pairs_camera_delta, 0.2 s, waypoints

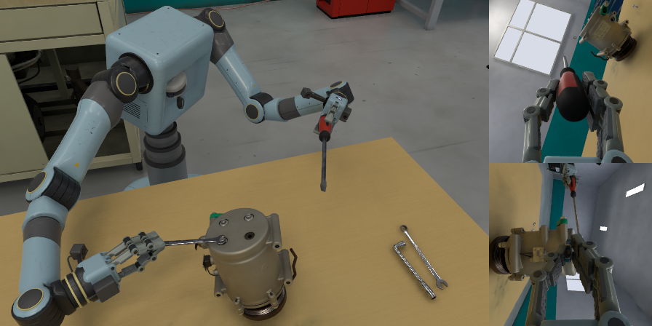R -170 157 786, 80 -43 43, -14 -82 -55, 4. L 211 -95 1046, -36 49 -79, -29 75 60, 30. Camera 824, 1 -76 -65

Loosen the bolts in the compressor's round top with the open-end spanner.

R: position x=+1 y=-18 z=-10 rotation rx=+0.0 ry=-0.1 rz=+0.1 grip=-4 | L: position x=+0 y=+0 z=+0 rotation rx=-0.7 ry=+0.2 rz=+0.0 grip=-29
